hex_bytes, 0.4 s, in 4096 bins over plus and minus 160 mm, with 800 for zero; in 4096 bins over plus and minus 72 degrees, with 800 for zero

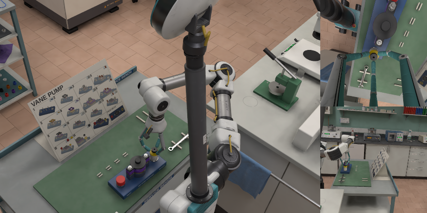R 34 1265 981, 0 100 0, -55 0 83, 31, tips 0 -22 200, 19 11 199, -19 10 200. Camera 1375, 3 72 70, 100 -5 0

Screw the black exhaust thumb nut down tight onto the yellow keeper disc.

8097FB8178008012CAD29800800800800800800800800800
